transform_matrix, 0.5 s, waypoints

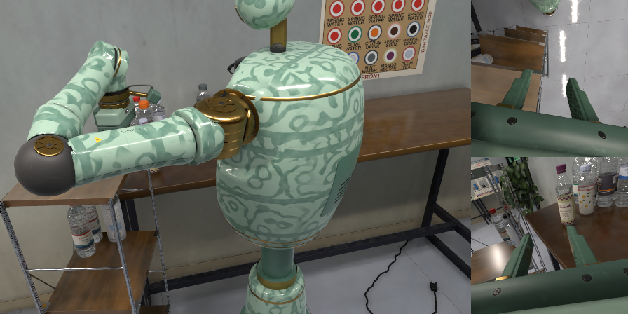R 351 -209 1207, 92 35 -15, 36 -93 0, 50. L 252 289 1429, -1 1 -100, -47 88 1, 50. Base. Camera -387 822 1839, 47 -74 -47, -85 -52 -3
right matrix: 0.143 0.357 0.923 0.351 0.053 -0.934 0.353 -0.209 0.988 -0.001 -0.152 1.207; gripper: 0.050
left matrix: -0.882 -0.472 -0.011 0.252 -0.472 0.882 0.006 0.289 0.007 0.011 -1.000 1.429; gripper: 0.050
base: 0.000 0.000 0.000

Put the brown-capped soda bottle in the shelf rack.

right matrix: 0.072 0.328 0.942 0.296 0.020 -0.945 0.328 -0.345 0.997 -0.005 -0.074 1.286; gripper: 0.053
left matrix: -0.882 -0.472 -0.010 0.252 -0.472 0.882 0.007 0.289 0.006 0.011 -1.000 1.429
